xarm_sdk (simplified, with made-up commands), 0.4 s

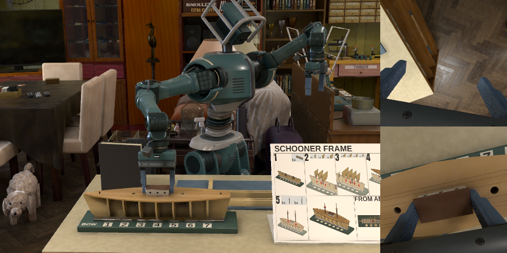R 303 -749 120, 7 -10 -99, -80 -60 0, 74. L 404 101 318, 0 0 -100, 0 100 0, 110. Base. Camera 1262 -1717 667, -63 74 -25, 76 65 -2
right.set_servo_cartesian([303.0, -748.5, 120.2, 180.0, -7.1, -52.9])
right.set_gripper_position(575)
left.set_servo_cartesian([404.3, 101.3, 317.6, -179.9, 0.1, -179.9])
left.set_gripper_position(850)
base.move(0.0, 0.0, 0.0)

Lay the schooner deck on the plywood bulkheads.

right.set_servo_cartesian([303.1, -748.5, 119.2, 180.0, -7.1, -52.9])
right.set_gripper_position(745)
left.set_servo_cartesian([404.6, 100.6, 317.5, -180.0, 0.1, -179.9])
